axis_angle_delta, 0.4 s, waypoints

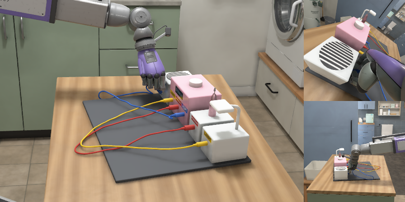R 715 -92 43, 14 13 -98, 18 -98 -10, 0, tips 15 37 105, 19 57 104, 7 33 70, -8 29 64, -17 31 56. Base. Camera 541 -1441 675, 10 89 -44, 99 -9 4

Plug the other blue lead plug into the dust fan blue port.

position: 0.4 0.2 0.0; rotation: 0.98 0.19 0.00 17.4; thumb: 0.5 2.1 -1.5; index: 0.5 -1.9 -1.6; middle: 0.0 0.0 0.0; ring: 0.0 -0.1 0.0; little: 0.1 0.0 0.0
base: 0.0 0.0 0.0
